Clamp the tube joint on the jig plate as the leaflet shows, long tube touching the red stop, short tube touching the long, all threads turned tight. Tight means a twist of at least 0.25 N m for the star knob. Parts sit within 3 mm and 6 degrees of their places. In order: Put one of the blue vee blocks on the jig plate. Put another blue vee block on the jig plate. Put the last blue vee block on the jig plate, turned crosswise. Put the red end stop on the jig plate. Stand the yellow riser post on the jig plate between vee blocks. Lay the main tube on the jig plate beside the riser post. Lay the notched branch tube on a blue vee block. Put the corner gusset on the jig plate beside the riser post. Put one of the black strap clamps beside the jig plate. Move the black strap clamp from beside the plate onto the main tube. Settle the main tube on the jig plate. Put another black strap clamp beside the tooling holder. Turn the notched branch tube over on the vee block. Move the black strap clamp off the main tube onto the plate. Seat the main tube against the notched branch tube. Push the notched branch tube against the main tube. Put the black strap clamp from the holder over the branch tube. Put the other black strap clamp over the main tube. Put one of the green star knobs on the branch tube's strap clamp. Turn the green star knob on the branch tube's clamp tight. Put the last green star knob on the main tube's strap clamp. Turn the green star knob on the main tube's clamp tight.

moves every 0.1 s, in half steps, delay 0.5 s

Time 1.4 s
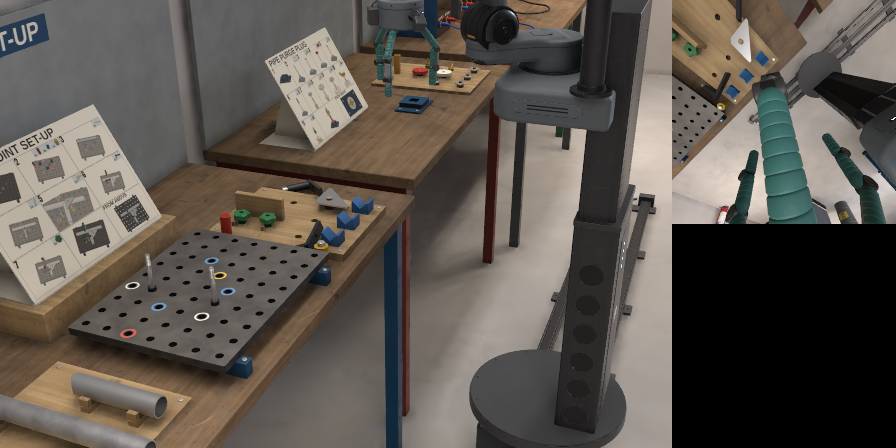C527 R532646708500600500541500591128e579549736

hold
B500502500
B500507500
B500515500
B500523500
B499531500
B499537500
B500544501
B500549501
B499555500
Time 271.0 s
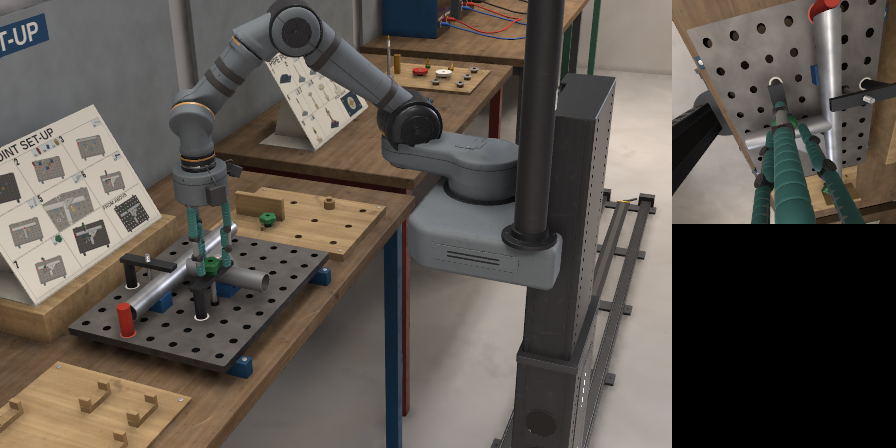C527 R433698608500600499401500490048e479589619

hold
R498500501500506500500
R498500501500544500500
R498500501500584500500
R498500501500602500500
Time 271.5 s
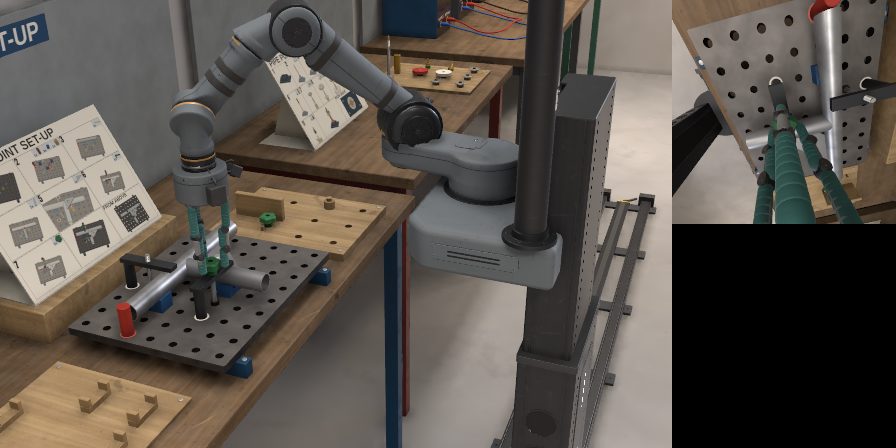C527 R433698608500600499400500490038e479589619

R498500501500604500500
R498500501500604500500
R498500501500604500500
R498500501500604500500
R498500501500604500500
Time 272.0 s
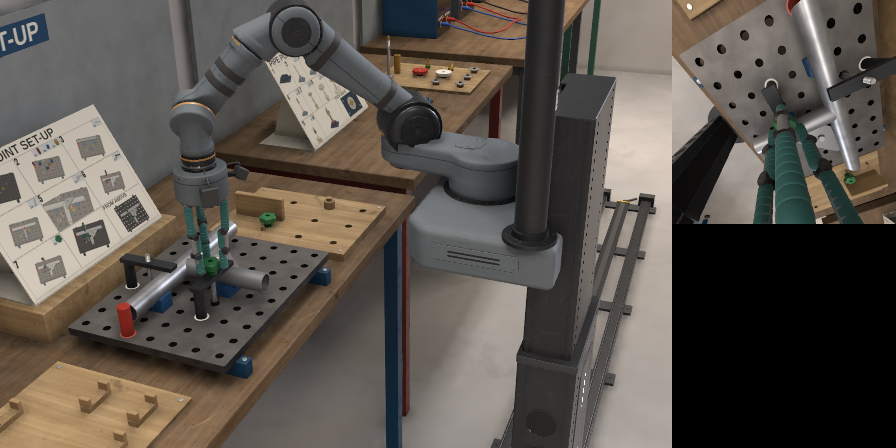C527 R433698608500600499405500531037e479588618

R500500500499606498500e499502503
R500500500499606498500
R500500500500606500500
R500500500500604500500
R500500500499604498500
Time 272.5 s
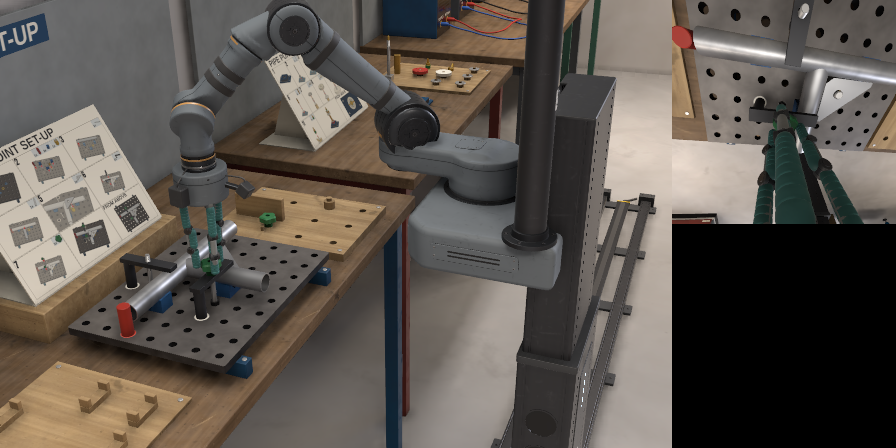C527 R433698608500600500471500596037e478587617

R500500500499604498500
R500500500500606500500
R499500498500606500500
R499500498500604500500
R499500498500606500500
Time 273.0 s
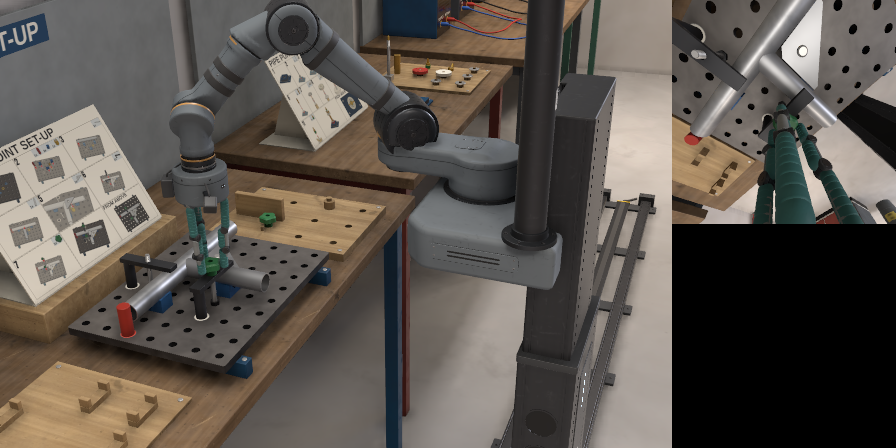C527 R433698608500600500563500577037e478587617

R499500498500606500500
R499500498500600500500
R499500498500566500500
hold
hold
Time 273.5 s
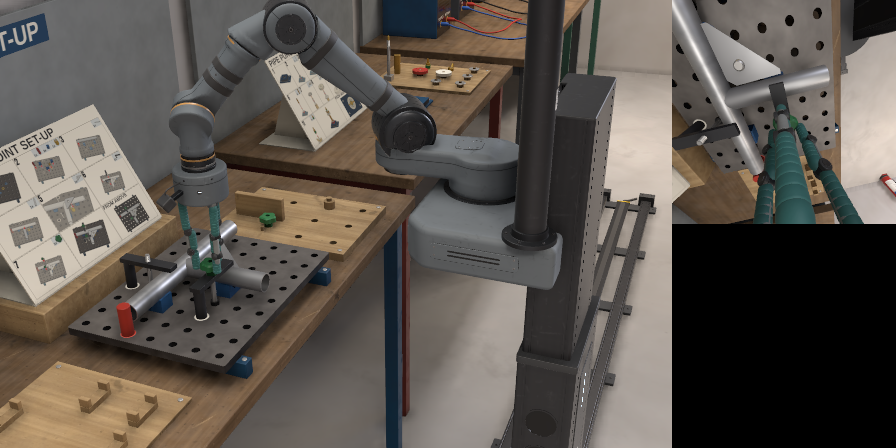C527 R433698608500600500600500492037e477586615

hold
R499500498500504500514
hold
hold
hold
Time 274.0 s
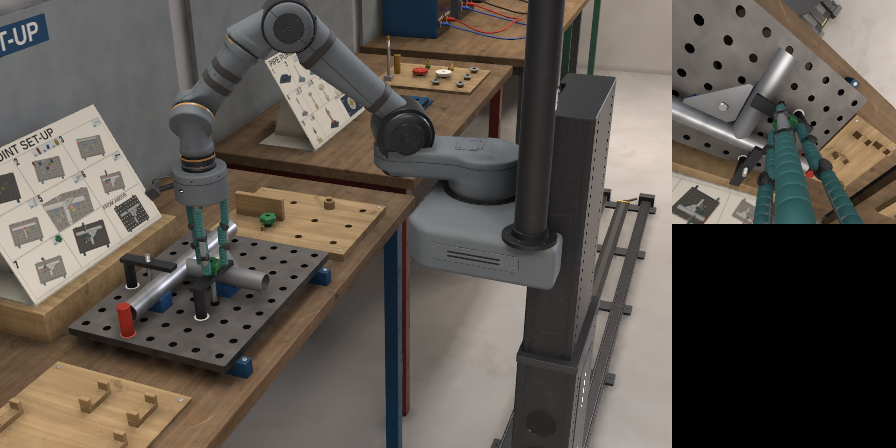C527 R433698608500600500580500440038e477586614

hold
hold
hold
hold
R500486500
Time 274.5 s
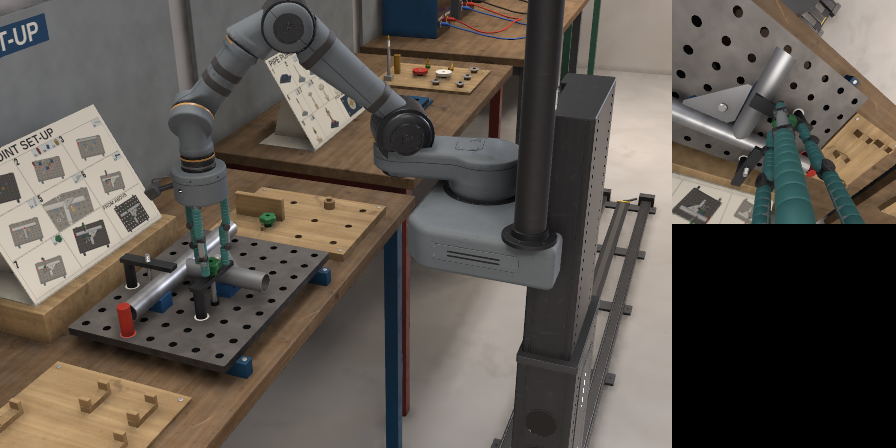C527 R433698608500600500579500439052e477586614

R501470502500498500500
R502452508500490500500
R503446519500480500500
R506464533500464500500
R510492546499450498500
R511508553499444498500
R510508554500442500497
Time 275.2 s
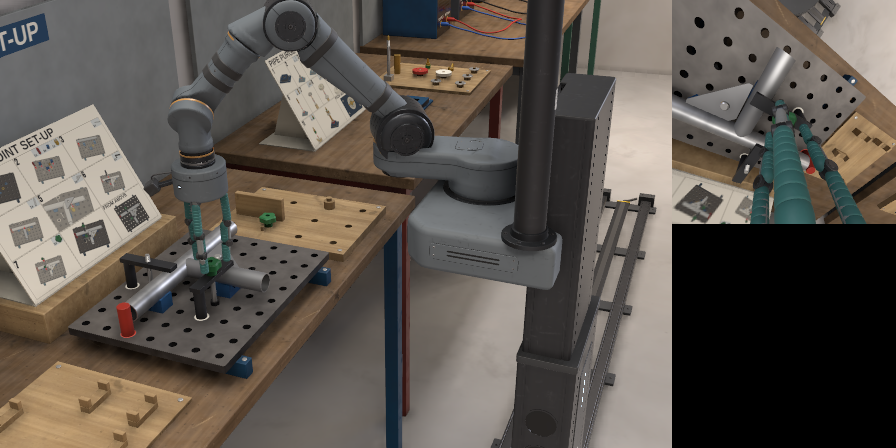C527 R433694608500600500580500440052e480583615

R509506552500440500500
R510508551500440500500
R510508551500442500500
R511508553500442500500
R511508553500442500500
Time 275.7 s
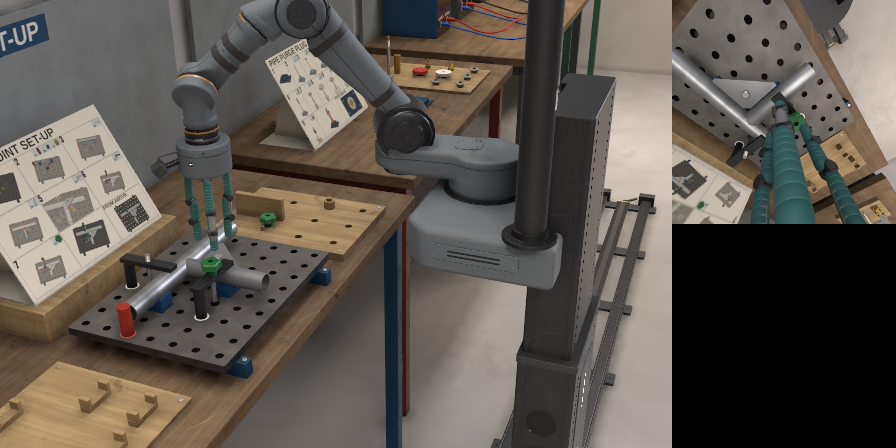C527 R435689619500600499597500476052e484581623

R511508553500442500500
R509506552500442500500
R509506552500442500500
R510508551500442500500
R510508551500442500500
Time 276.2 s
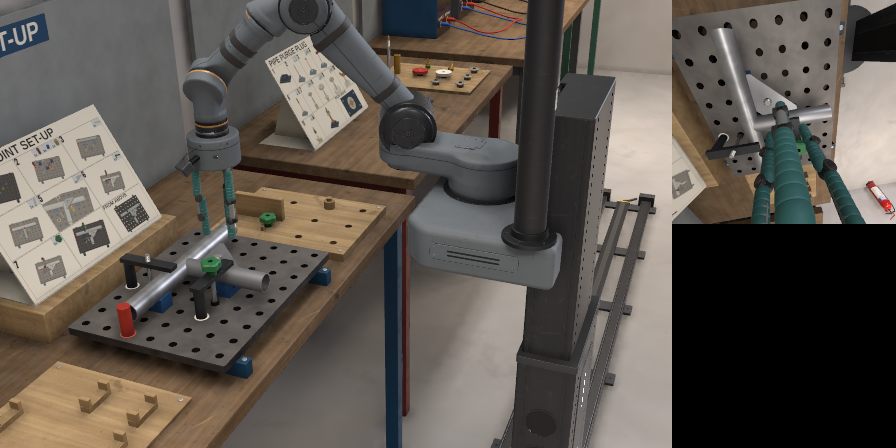C527 R437691633500600499595500530049e485582632

R510506551500442500500
R510506551501442502500
R511508553501442502500
R511508553502440499500
R510508554502440499500
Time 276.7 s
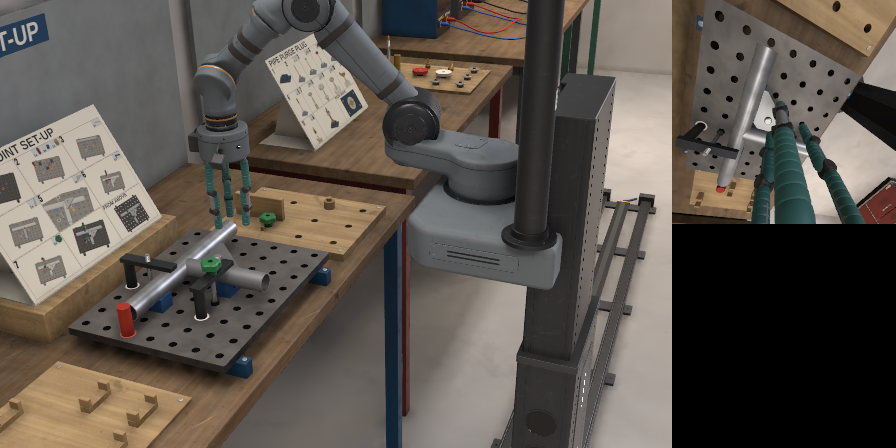C527 R440693646500600499566501575049e487583641

R509506552500442500500
R510506551500442500500
R510508551500442500500
R509508552500442500500
R509508552500442500500
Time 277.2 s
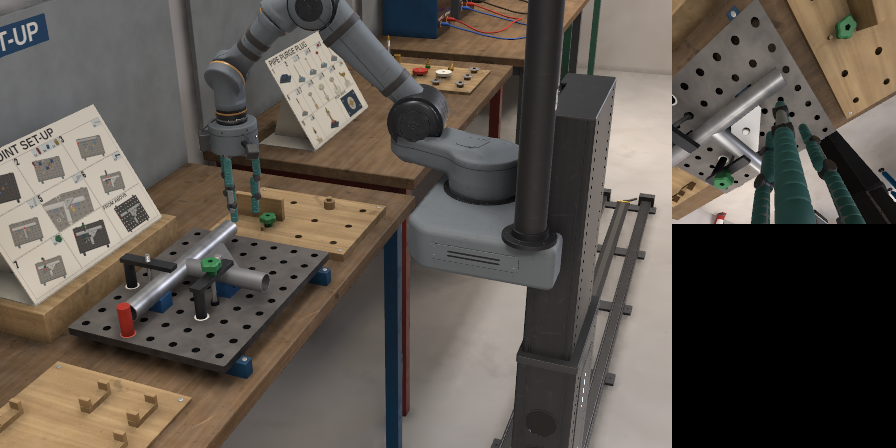C527 R443695660500600500516500599049e489585650

R511506553500442500500
R511506553501442502500
R510508551501442502500
R509508552502442499500
R509508552502442499500
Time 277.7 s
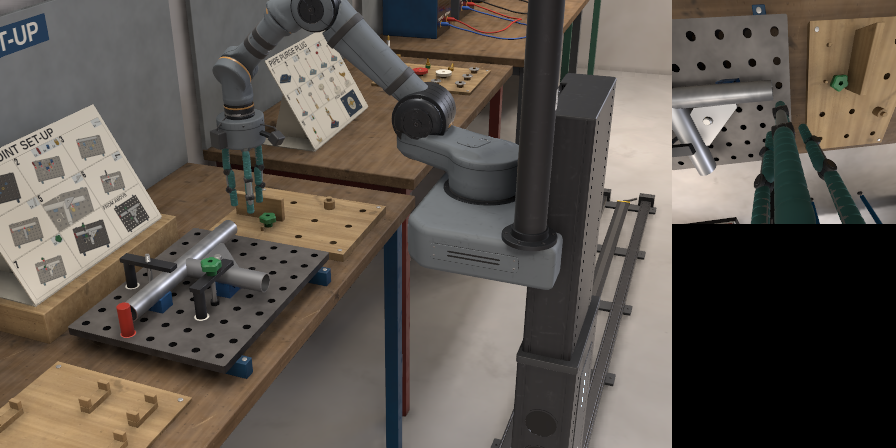C527 R445697674500600499463501593049e490589659

R511508553500442500500
R511506553500440500500
R511506553500442500500
R508508550501442502500
R510510549501444502500
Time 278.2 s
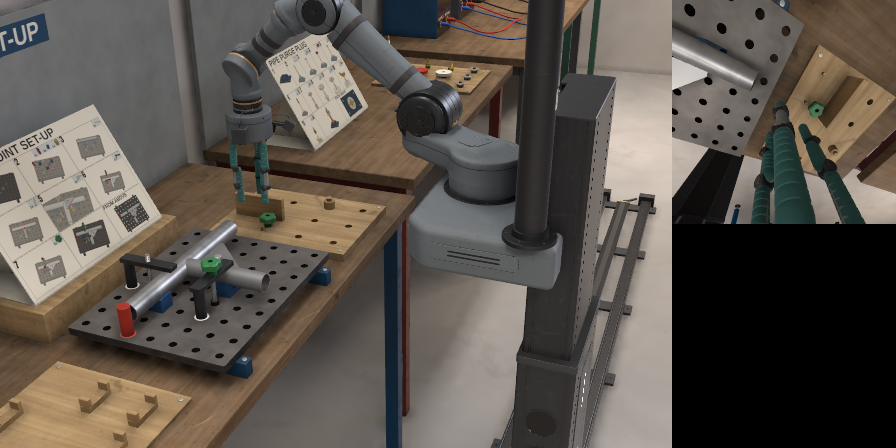C527 R448699688500600500420500560049e492593668

R508518541500454500500
R507528530500466500500
R502532517502480499500
R501526506
R499516498501500502500
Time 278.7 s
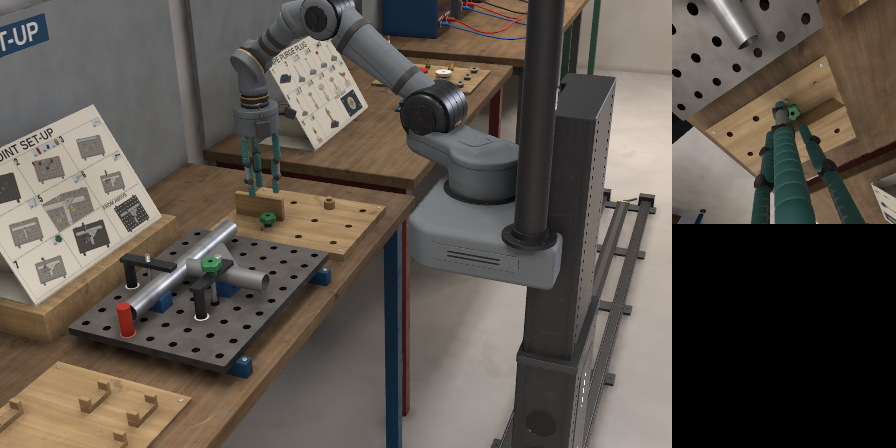C527 R450701702500600500400500510049e494598676

hold
hold
hold
hold
R498514501
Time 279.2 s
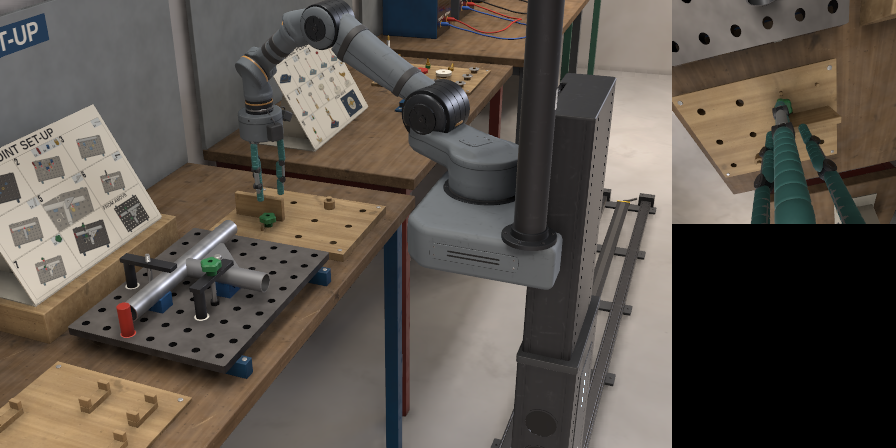C527 R451708708501600500401501488049e493603680

R498528501500498500500
R496542502
R496548502500498500500
R498544501
R498536501
R500526500
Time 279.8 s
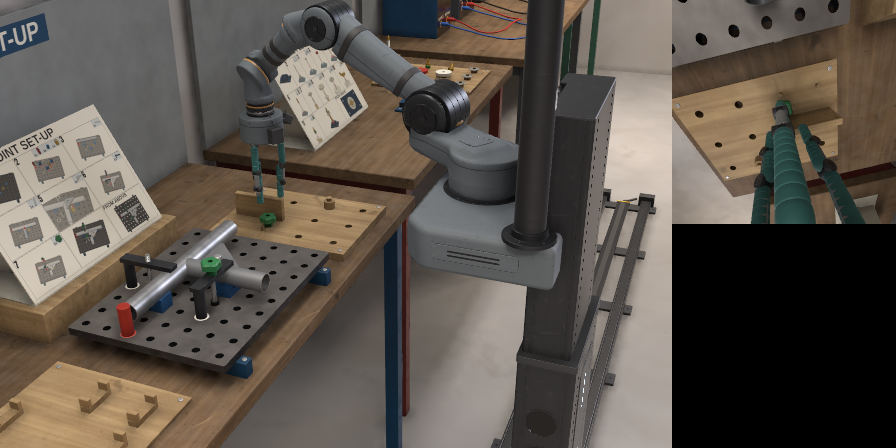C527 R451710708500600500401500489049e492604680

R500518500
R501508502
hold
hold
R500500500500500500479
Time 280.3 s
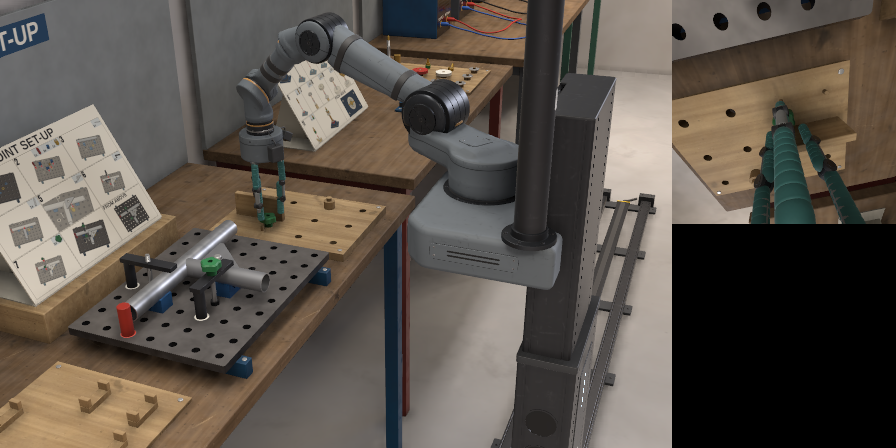C527 R450721708500600500401500487049e490611682

hold
hold
hold
hold
hold
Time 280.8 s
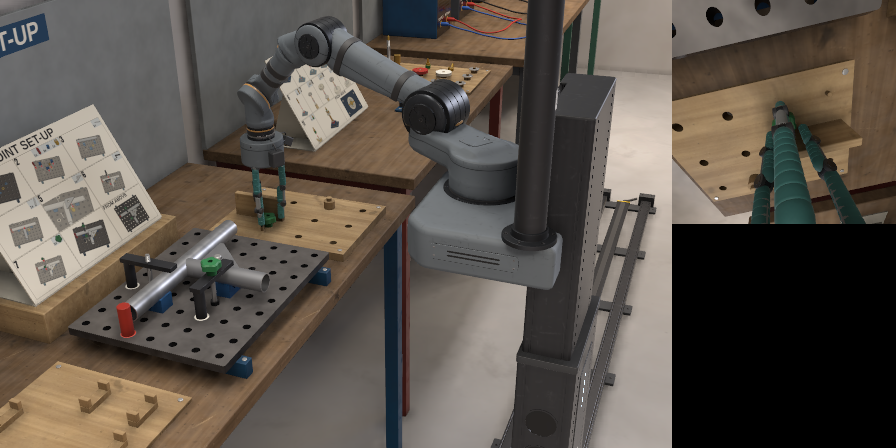C527 R451722708500600500401500487049e489612682

hold
hold
R500498500
R500486500
R502474499
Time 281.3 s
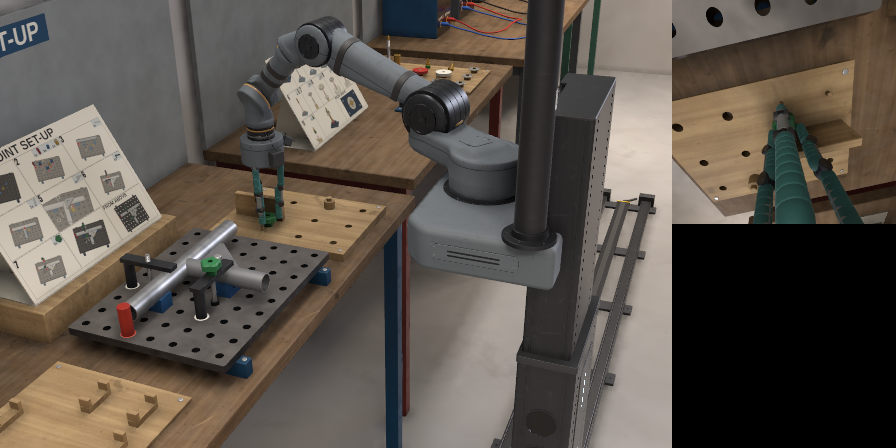C527 R451722708500600500401500487038e489612682

R502470499
R500474500
R500486500
hold
hold
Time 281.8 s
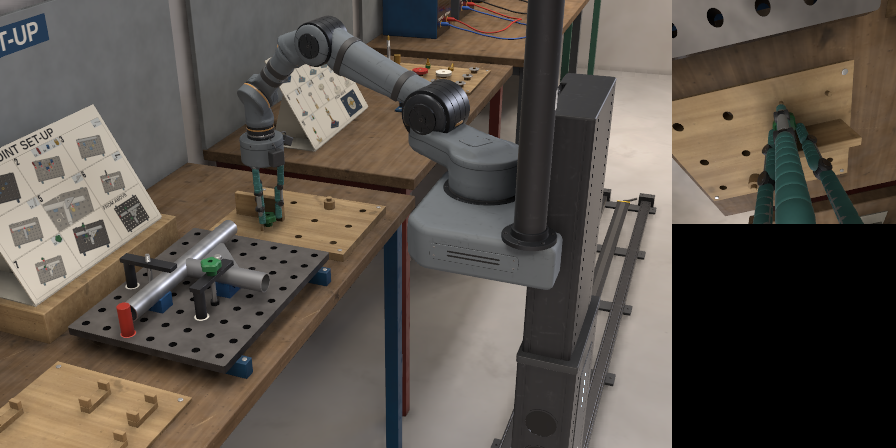C527 R450721708500600500401500487037e490610682

R499484498
R500464500
R500436500
R502416499
R502414499
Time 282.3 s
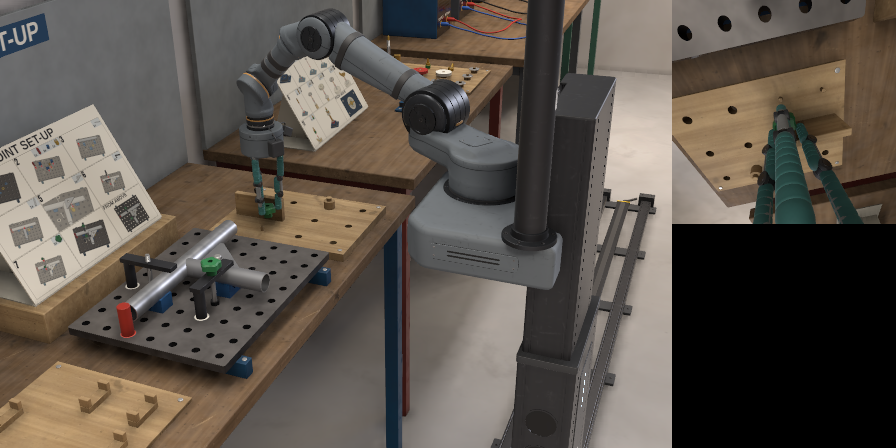C527 R451716708500600500401500487037e491608681

R500426500
R500448500
R500468500
R500486500
hold
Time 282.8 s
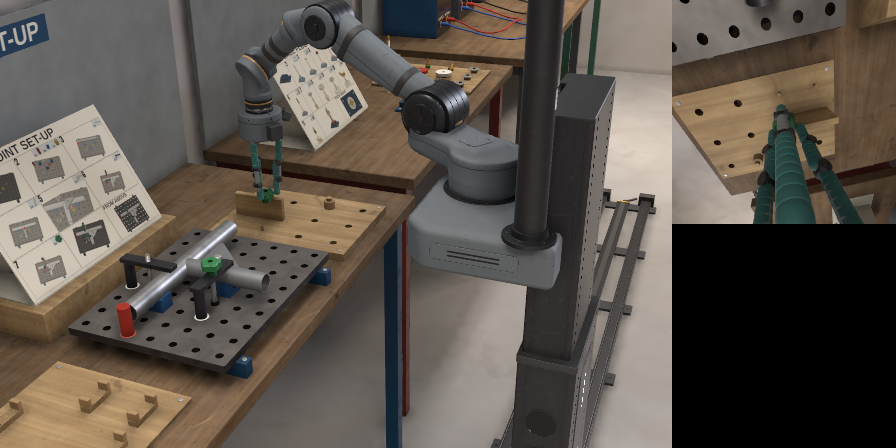C527 R451701708499600500401499487037e495598678

hold
B500501500
B500509500
B500523500
B500538500
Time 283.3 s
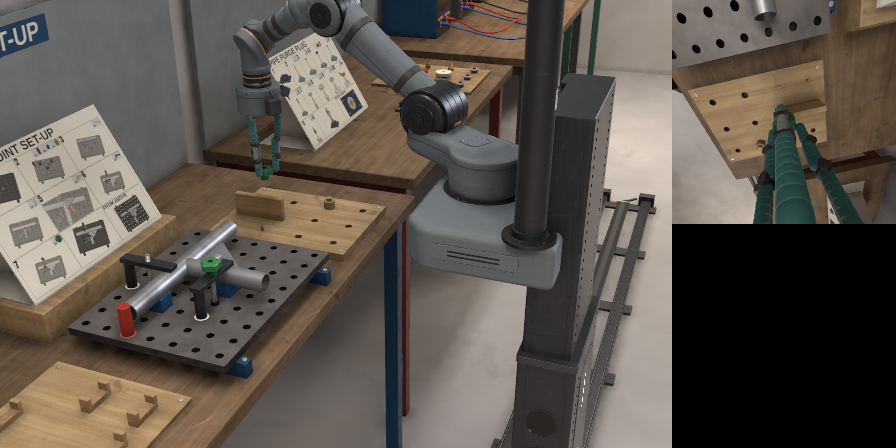C527 R451691708500600500401500487037e496595677

B499550500
R496498493 B499556500
B500556500
B500548501
B500536501
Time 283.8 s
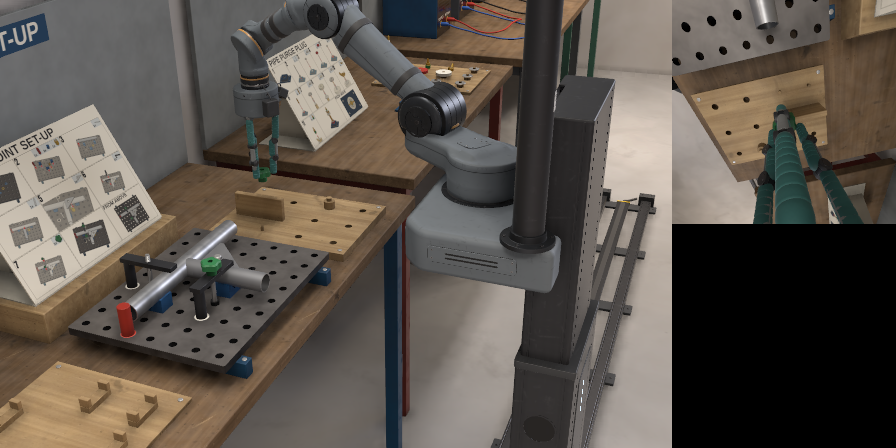C527 R448691701500600499401499487037e493596670

B500520500
hold
hold
hold
hold
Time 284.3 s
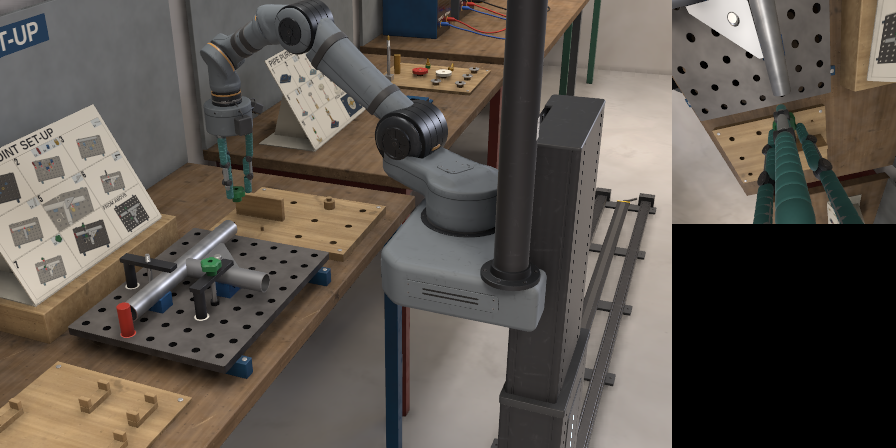C527 R436691675500600500401500487037e482595644

hold
hold
hold
hold
hold
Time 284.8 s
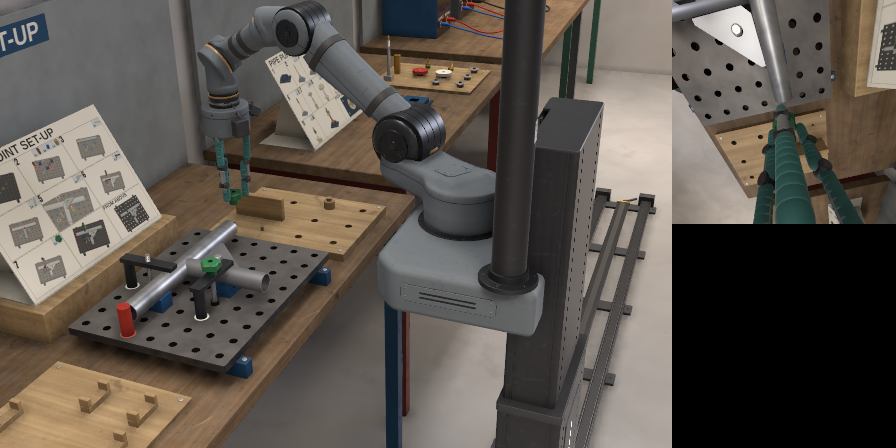C527 R436691675500600499401500487037e482595644

hold
R499482498
R494468492
R472472463
R449488432
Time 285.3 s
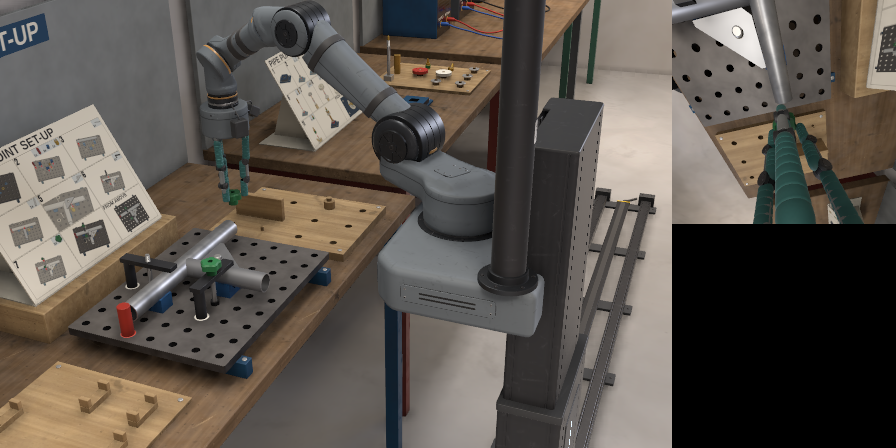C527 R436691674500600500401500487037e481595643

R433498413
R431500410502502499500
R434500410
R434500412
R433500413
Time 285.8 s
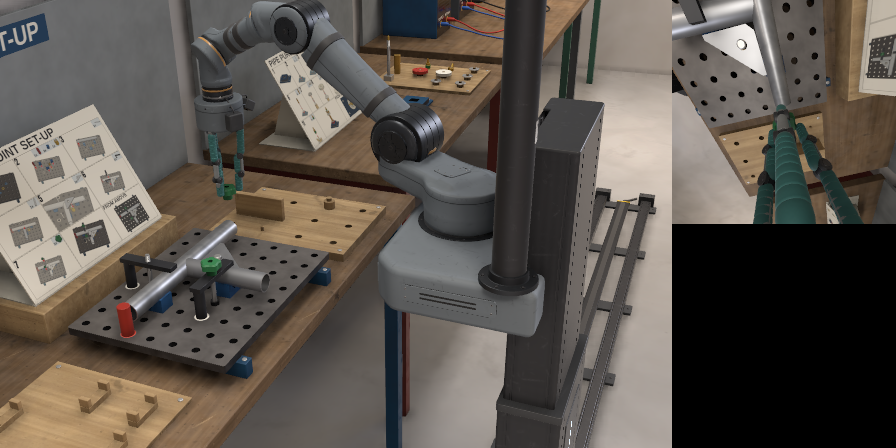C527 R430686667500600499401499487037e479594638

R432500411
R433500413
R438502419
R452512437499502503500
R468524460
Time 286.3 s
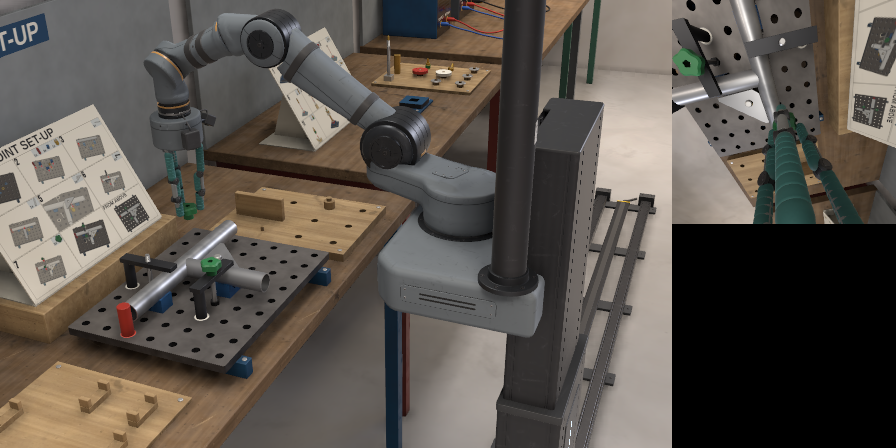C527 R412686643500600500401500488037e466596624

R486528482
R495526496
R501516502500500500500
hold
hold
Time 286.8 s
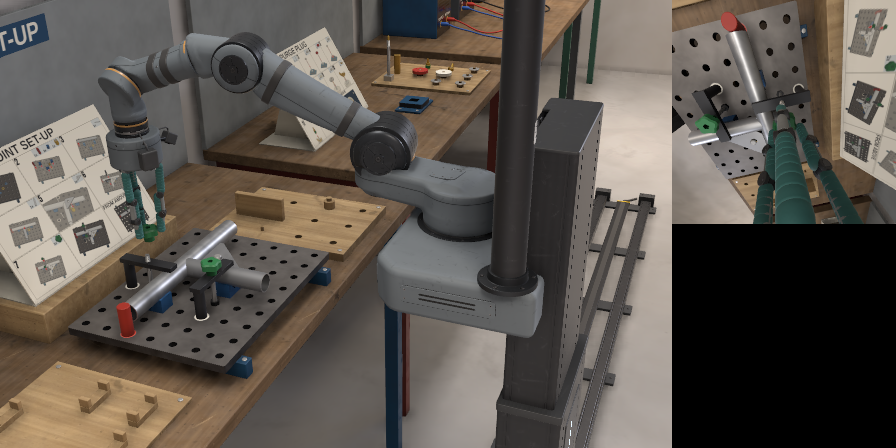C527 R399689623500600500401500489037e456603612

hold
hold
R499506498
R498510496499500498500
R498512496
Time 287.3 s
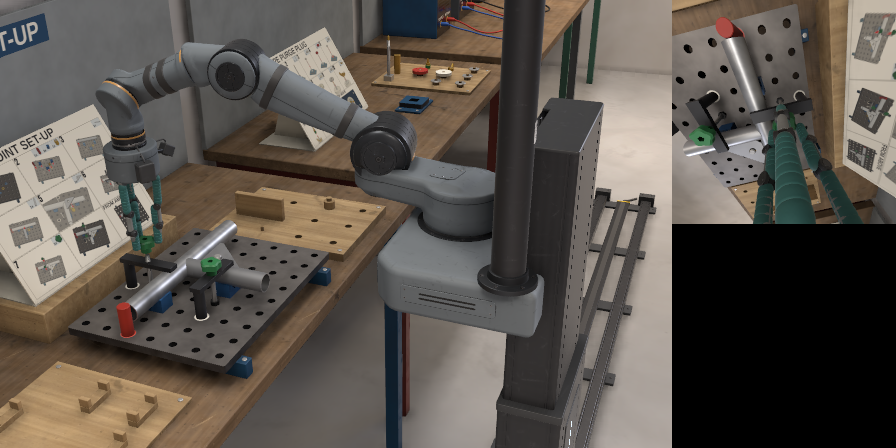C527 R398692623500600500401500489037e455605612

R500510500
R500506500
hold
R500500500
R500500500
hold
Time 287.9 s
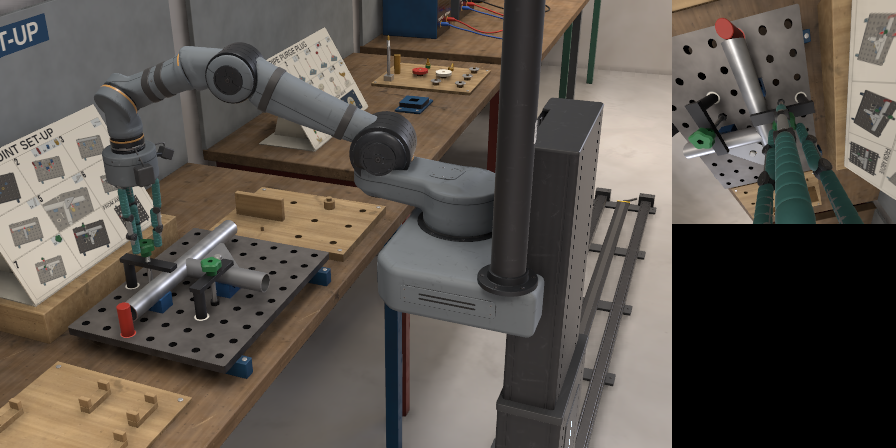C527 R398695623501600500401501489037e454606612

R500506500
R500510500500508500500
R500508500500546500500
R497502499501586502500
R497502499500604500500
R497502499500608500500
R499502498501608502500
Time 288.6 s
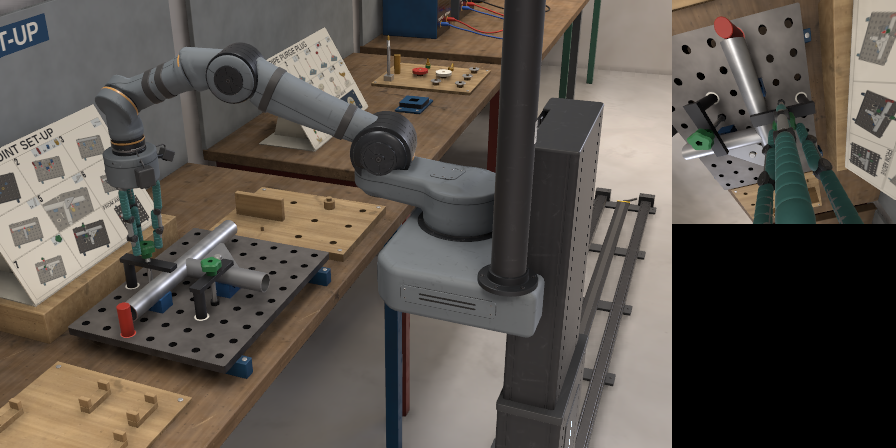C527 R398696623501600500401501490037e454607612

R499502498500610500500
R499502498500610500500
R499502498502610499500
R499502498500608500500e498502501
R499502498500608500500
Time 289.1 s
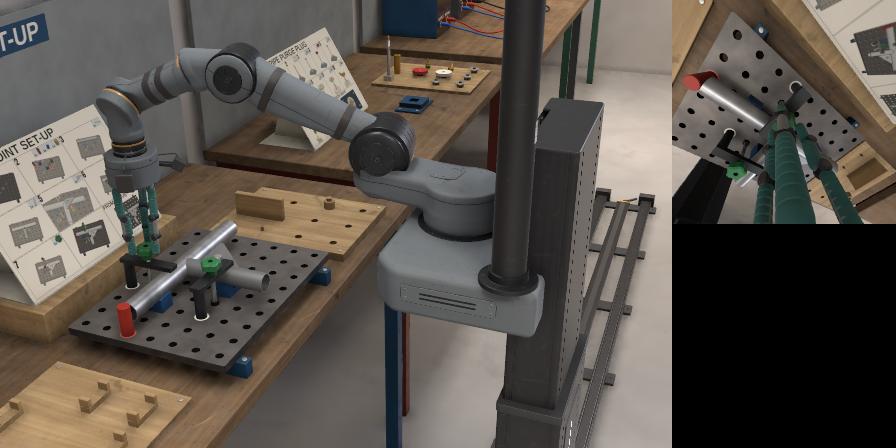C527 R398696623500600499425501566037e454606611

R499502498500610500500
R499502498500610500500
R499502498500610500500
R499502498502608499500
R497502499502608499500
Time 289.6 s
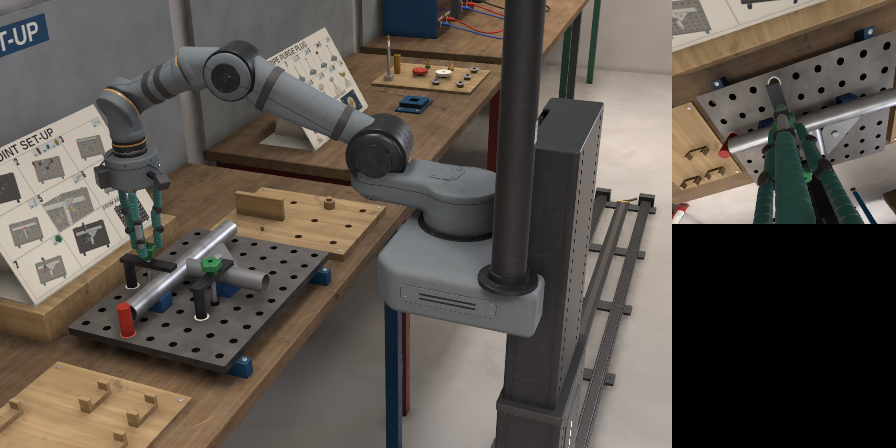C527 R398696623500600499516500599037e453605611

R497502499500610500500
R497502499500610500500
R497502499502608499500
R497502499500608500500
R497502499500610500500
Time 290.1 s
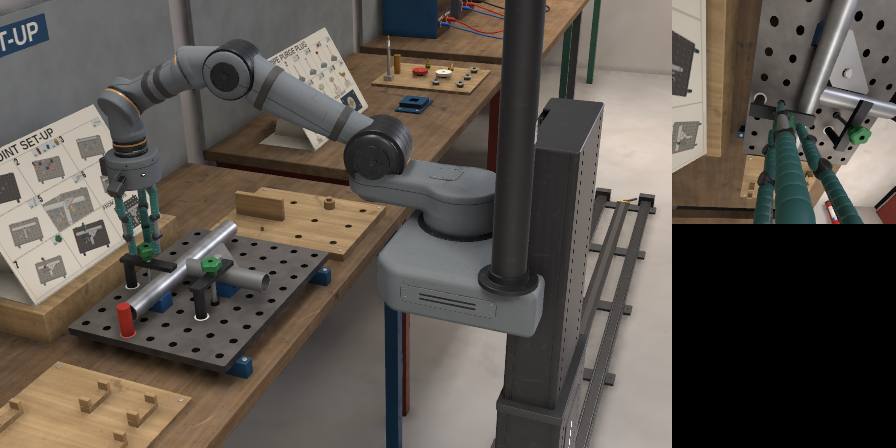C527 R398696623500600499593500538037e453604609

R497502499502608499500
R497502499500608500500
R497502499500608500500
R497502499502610499500
R497502499500610500500
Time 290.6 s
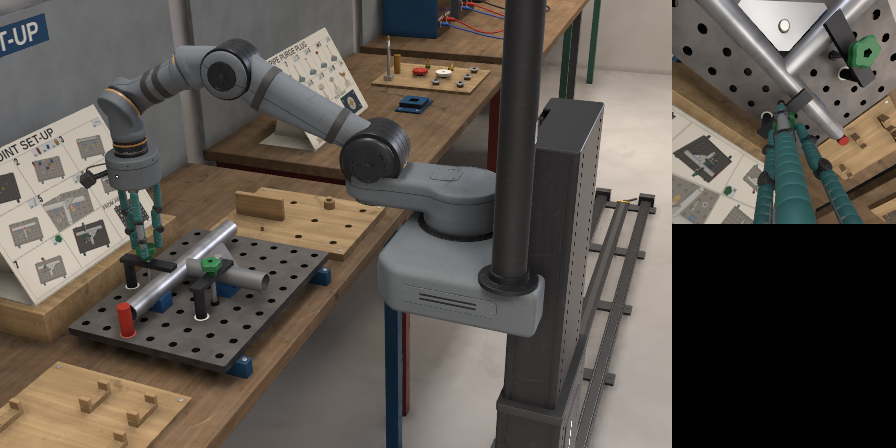C527 R398696623500600499581500441037e452603608

R497502499500602500500
R497502499500564500500
R497502499500524500500
hold
hold
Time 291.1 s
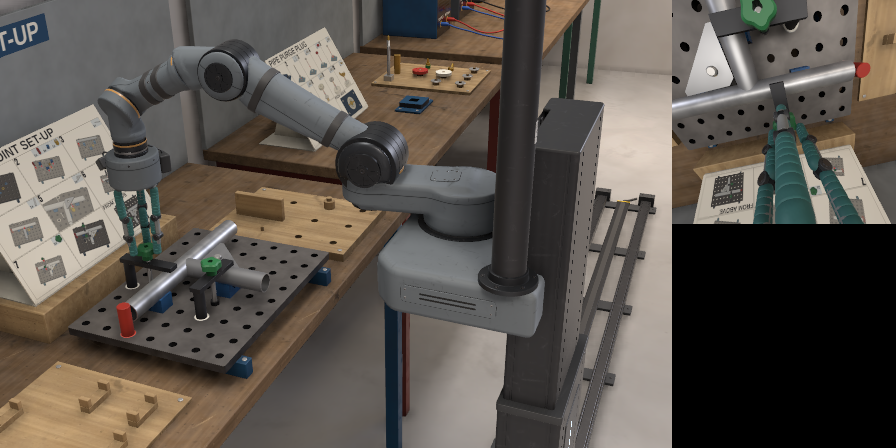C527 R398696623500600500492500400037e451604605

R497502499500498500510
hold
hold
hold
R501500502500492500500
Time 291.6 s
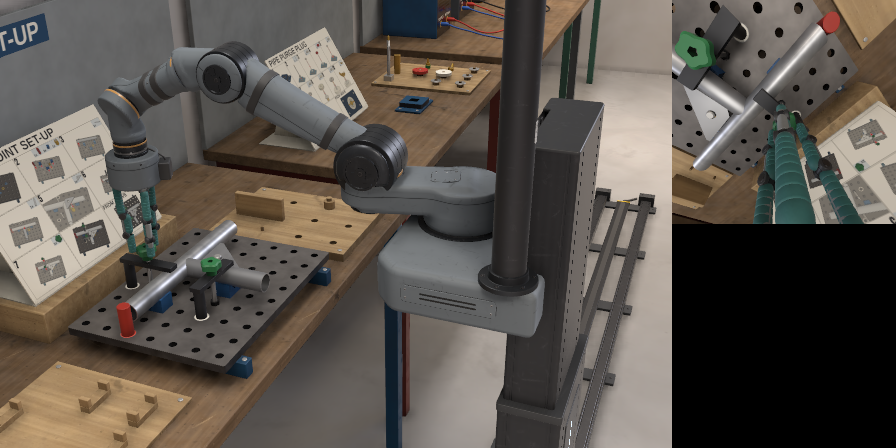C527 R398696623500600500455500411037e451604604

R501500502500456500500
R500500500500418500500
R500500500500398500500
R501500502500394500500
R501500502500394500500
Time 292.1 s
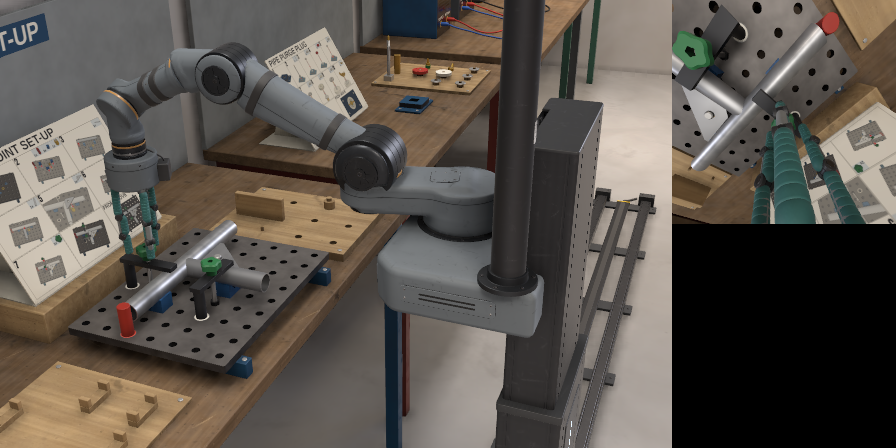C527 R398697622500600500456500410048e451604604

R500500500499394498500
R500500500499394498500
R498500501498394501500
R500500500498396501500
R500500500498396501500
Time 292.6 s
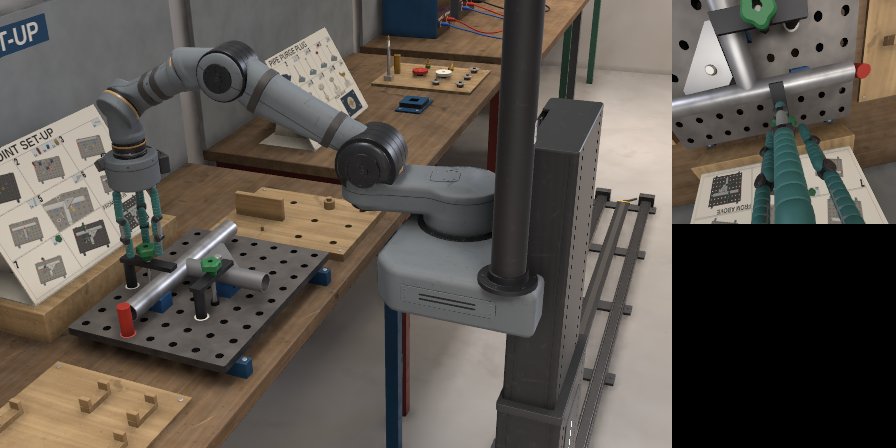C527 R398697623500600500534500406047e452604606

R500500500500394500500
R500500500500394500500
R500500500500394500500
R500500500498396501500
R500500500497394499500
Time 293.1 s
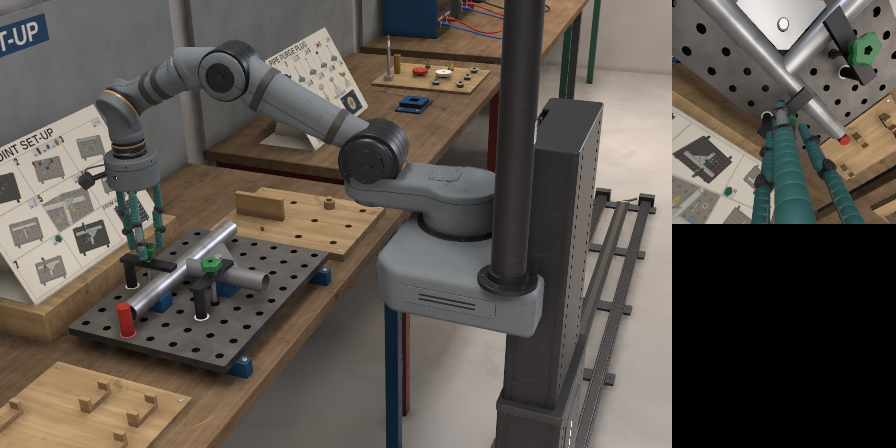C527 R398697623500600500597500476047e452604608

R501500502499394498500
R500500500500396500500
R500500500500394500500
R500500500500394500500
R500500500500394500500
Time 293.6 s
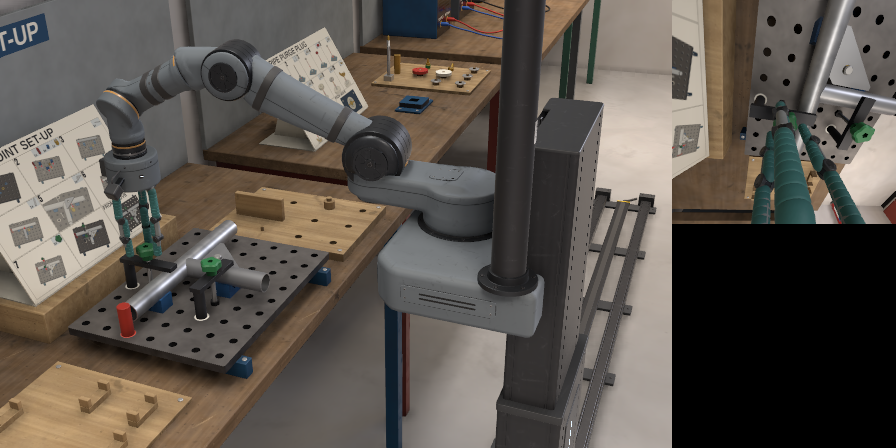C527 R398697622500600500574500568047e453605610

R500500500499394498500
R500500500499394498500
R500500500498394501500
R500500500498394501500
R500500500500396500500
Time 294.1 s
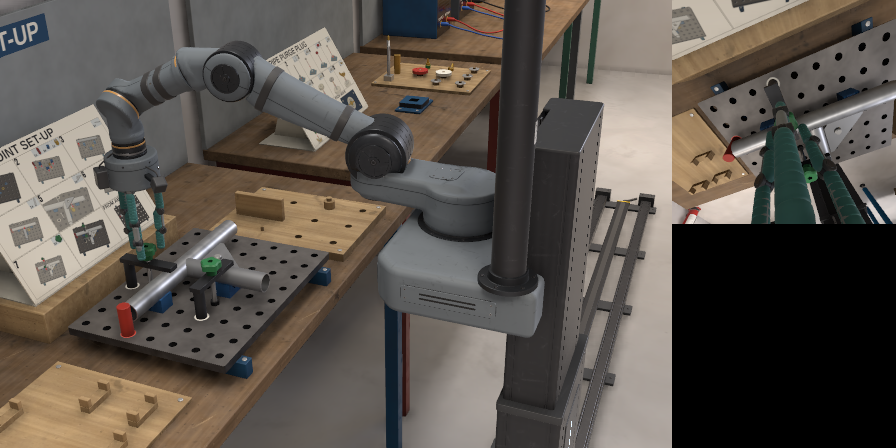C527 R398697623500600500484500599047e453605611

R500500500500394500500
R499500498500394500500
R500500500500394500500
R500500500500394500500
R501500502500402500500
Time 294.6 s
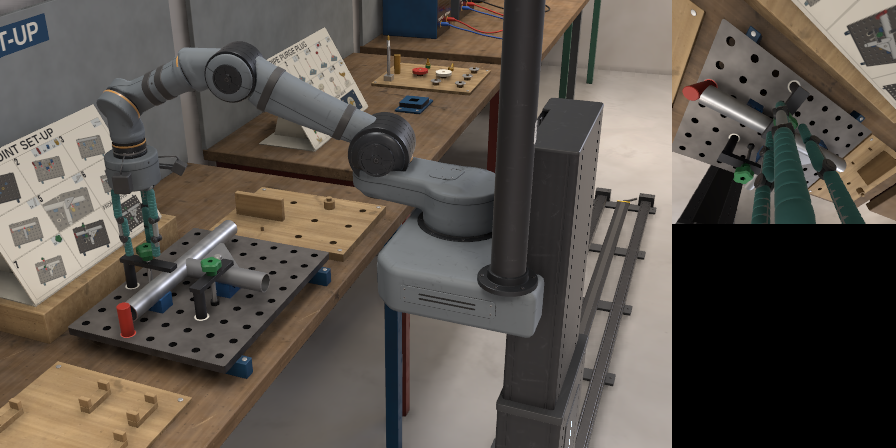C527 R398697623500600500409500542047e454606612

R500500500500438500500
hold
hold
R500500500500500500480
hold
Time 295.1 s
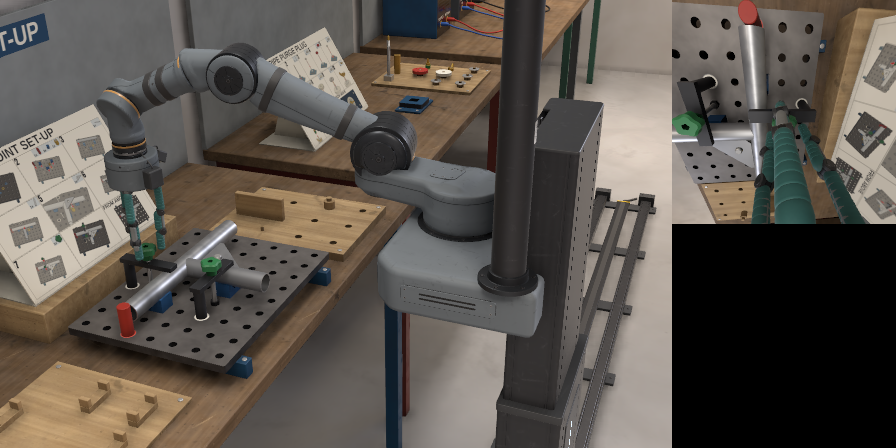C527 R398697623500600499415500448047e454607612

hold
hold
hold
hold
R499500498500508500500
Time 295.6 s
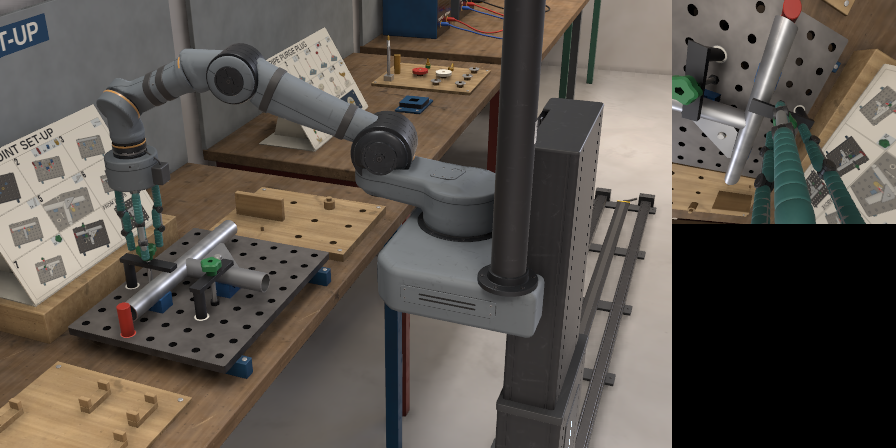C527 R398697623500600499426500432046e454607612

R499500498500546500500e499506503
R499500498500586500500
R499500498500606500500
R499500498502610499500
R499500498502610499500
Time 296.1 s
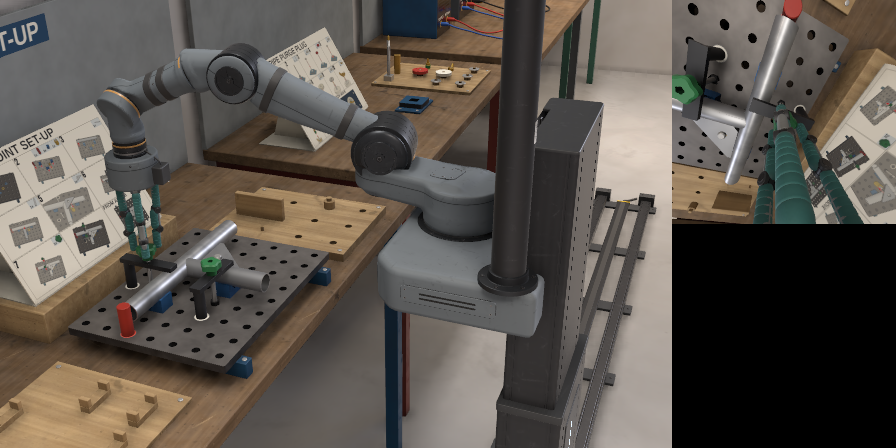C527 R398697623500600500426500433038e454607612

R499500498500610500500
R499500498500610500500
R497500499500610500500
R497500499500610500500
R496500497500610500500
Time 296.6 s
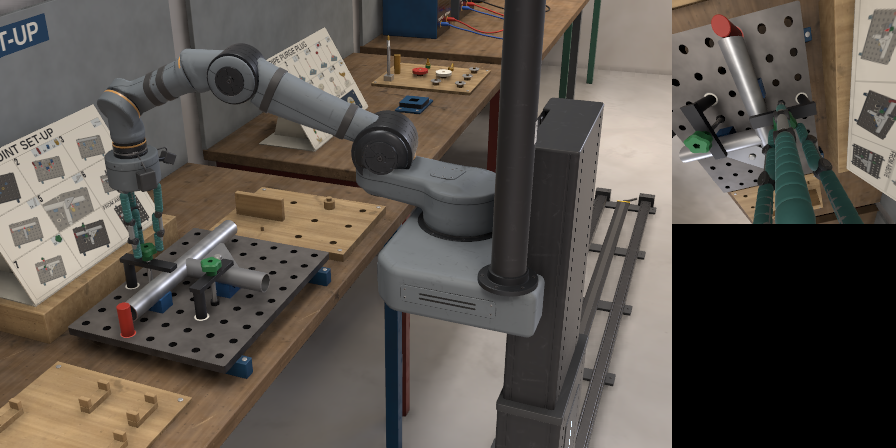C527 R398697623500600500400500510037e454607612

R496500497500610500500
R497500499502610499500
R497500499502610499500
R497500499500610500500
R497500499500610500500
